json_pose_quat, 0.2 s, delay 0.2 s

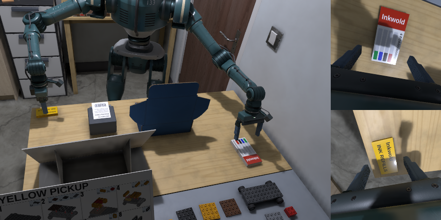R 479 -368 53, -1 -1 -100, 92 40 -2, 78. L 533 582 81, 24 10 -97, 39 -92 0, 106. Base. Camera 1403 157 926, -75 3 -66, -6 99 12
{"right": {"position": [0.479, -0.368, 0.053], "rotation": [0.003, -0.549, -0.836, 0.007], "gripper": 0.078}, "left": {"position": [0.533, 0.582, 0.081], "rotation": [0.024, -0.971, -0.199, -0.127], "gripper": 0.106}, "base": [0.000, 0.000, 0.000]}

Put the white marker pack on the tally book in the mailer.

{"right": {"rotation": [0.002, -0.549, -0.836, 0.007]}, "left": {"position": [0.546, 0.584, 0.060], "rotation": [0.029, -0.971, -0.200, -0.126]}}
